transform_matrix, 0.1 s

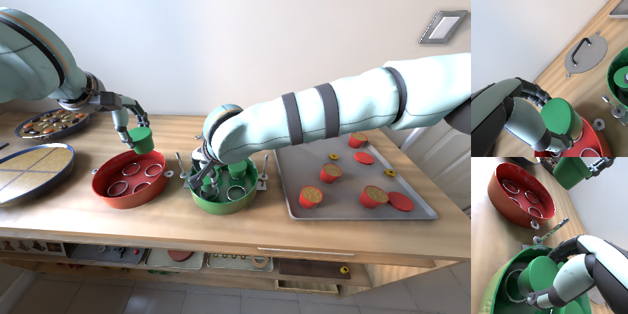R 482 106 91, 0 0 -100, 71 71 0, 52, tips 12 7 105, 17 71 105, 4 72 105. L 509 255 199, 0 0 -100, -100 -4 0, 53, tips 13 -6 104, 18 -71 105, 3 -71 105. Base. Head 4 29. Camera 218 7 415, 72 6 -69, 7 -100 -2
right matrix: -0.706 0.709 -0.002 0.482 0.709 0.706 0.001 0.106 0.002 -0.001 -1.000 0.091; gripper: 0.052; thumb: 0.012 0.007 0.105; index: 0.017 0.071 0.105; middle: 0.004 0.072 0.105
left matrix: 0.039 -0.999 0.003 0.509 -0.999 -0.039 -0.001 0.255 0.001 -0.003 -1.000 0.199; gripper: 0.053; thumb: 0.013 -0.006 0.104; index: 0.018 -0.071 0.105; middle: 0.003 -0.071 0.105
base: 0.000 0.000 0.000
head: 0.068 0.504

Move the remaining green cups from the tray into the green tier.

right matrix: -0.717 0.697 -0.004 0.481 0.697 0.717 0.003 0.106 0.004 -0.001 -1.000 0.074; gripper: 0.037; thumb: 0.013 0.024 0.103; index: 0.016 0.060 0.104; middle: 0.005 0.065 0.104
left matrix: 0.039 -0.999 0.004 0.509 -0.999 -0.039 -0.002 0.255 0.002 -0.004 -1.000 0.199; gripper: 0.038; thumb: 0.014 -0.023 0.103; index: 0.018 -0.060 0.104; middle: 0.004 -0.065 0.104
head: 0.068 0.506
